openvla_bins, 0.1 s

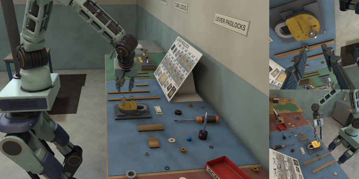R -47 -10 1088, -6 54 84, -99 4 -10, 40. Base. Camera 590, 1 -90 -43

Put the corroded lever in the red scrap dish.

130 124 137 103 128 124 74 128 128 128
